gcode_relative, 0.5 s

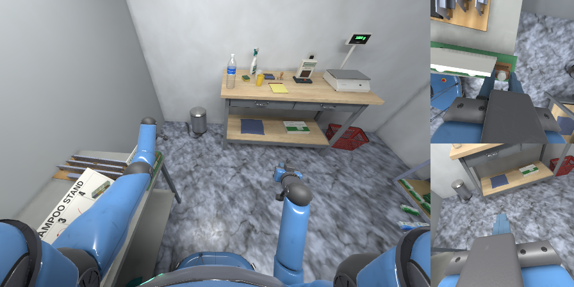R 495 -305 1030, 83 -18 -53, -21 -98 0, 0. L 694 417 907, 3 28 -96, 99 -12 -1, 32. Base. Camera 110 1 1601, 68 1 -74, 1 -100 0

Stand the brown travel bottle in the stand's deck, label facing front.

T2 G91 G1 X-18.8 Y-40.3 Z62.7 A-0.1 B-0.2 C0.0 S78.1
